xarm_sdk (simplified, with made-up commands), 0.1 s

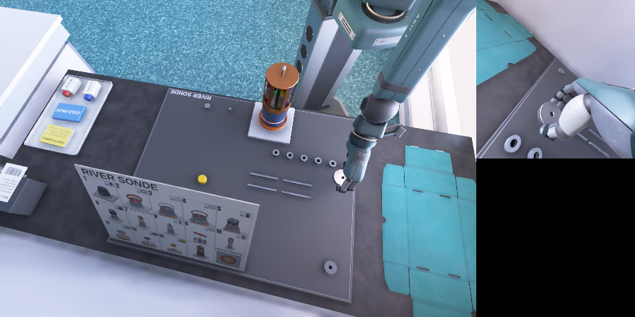R 512 -265 66, 1 -1 -100, 85 -53 1, 45, tips 15 15 124, 24 75 126, 6 75 125. Base. Camera 621 -610 732, -35 7 -93, 25 97 -2
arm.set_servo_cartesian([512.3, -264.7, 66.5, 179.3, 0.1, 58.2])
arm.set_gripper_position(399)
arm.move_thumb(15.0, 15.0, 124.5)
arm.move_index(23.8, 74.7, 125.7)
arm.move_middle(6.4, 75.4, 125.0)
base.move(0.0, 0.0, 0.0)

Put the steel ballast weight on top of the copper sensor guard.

arm.set_servo_cartesian([484.0, -279.5, 104.8, 179.3, 0.2, 54.9])
arm.set_gripper_position(266)
arm.move_thumb(16.2, 34.5, 121.3)
arm.move_index(22.6, 65.5, 124.1)
arm.move_middle(6.3, 66.8, 122.8)
